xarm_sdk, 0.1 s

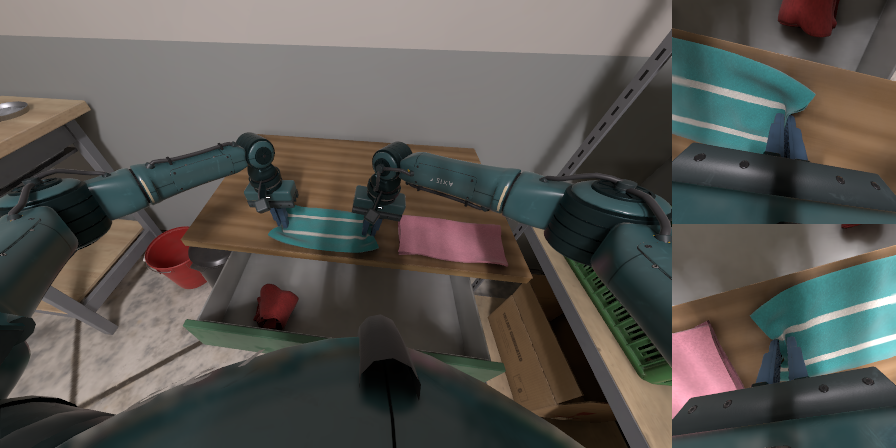R 537 -9 814, 0 12 -99, 0 99 12, 11. L 531 214 814, -1 -12 -99, 0 99 -12, 3. Base. Camera 107 11 1294, 67 10 -73, 15 -99 0
right.set_servo_cartesian([536.6, -9.5, 814.0, 173.2, 0.2, -179.9])
right.set_gripper_position(85)
left.set_servo_cartesian([530.9, 214.4, 814.4, -172.9, -0.3, -179.9])
left.set_gripper_position(25)
base.move(0.0, 0.0, 0.0)

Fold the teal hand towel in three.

right.set_servo_cartesian([536.5, -8.2, 819.0, 174.7, 0.2, -179.9])
right.set_gripper_position(0)
left.set_servo_cartesian([530.0, 214.0, 818.5, -174.4, -0.6, -179.9])
left.set_gripper_position(0)
